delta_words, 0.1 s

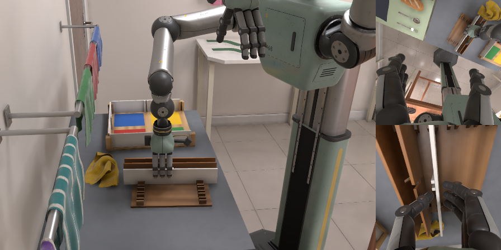R -67 740 1149, 0 100 -1, 6 -1 -100, 18, tips 0 -19 145, 23 17 146, 0 17 146, -23 17 147. L 125 249 966, 0 100 0, -45 0 89, 126, tips 0 76 145, 23 -74 147, 0 -74 147, -23 -74 147. Base. Camera 800, 1 44 90, 100 -3 0

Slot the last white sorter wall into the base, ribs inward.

R right 0 tipaway 0 close 4t500503500i500498500m500497500r500495500 L right 0 tipaway 0 B500500500
